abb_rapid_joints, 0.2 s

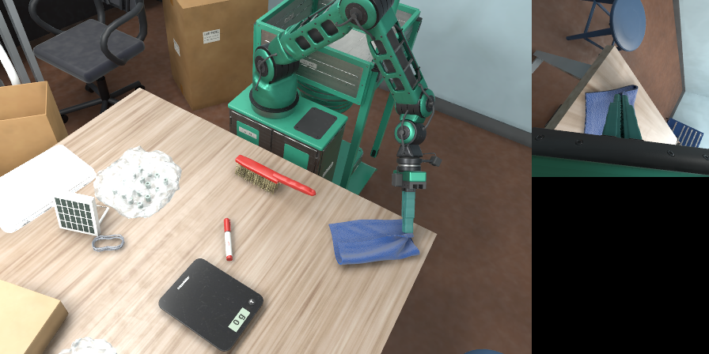R joints -70 38 21 117 45 -8 129, 509 559 33, 58 41 -71, 57 41 71, 2. Camera 1374 578 1046, -58 -34 -74, -55 84 5
MoveAbsJ [-70.0,38.1,21.1,116.6,45.4,-7.9,129.3], vmax, fine, tool0;
g_MoveTo 1.9;

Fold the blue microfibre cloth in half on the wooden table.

MoveAbsJ [-70.6,38.2,21.3,117.3,46.0,-8.0,130.4], vmax, fine, tool0;
g_MoveTo 0.0;
